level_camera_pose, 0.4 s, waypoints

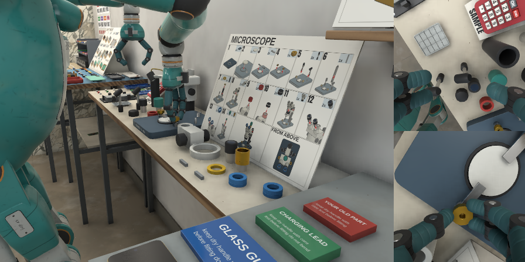R -67 253 914, 2 100 2, 33 -2 94, 14, tips 0 -14 146, 12 16 146, -12 17 146. L -240 133 1233, 0 100 0, 100 0 -2, 57, tips 0 38 136, 12 -37 137, -12 -37 137. Base. Camera 305, 0 31 95, 100 0 0
R483563479502600502533498594014t500500500i500500500m500500500 L440533558500600500600500498057t500500500i500500500m500500500 B500500500

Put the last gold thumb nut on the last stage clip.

R483563479503600500575497567000t500520490i500484493m500483494 L440533558500600500600500498058t500500499
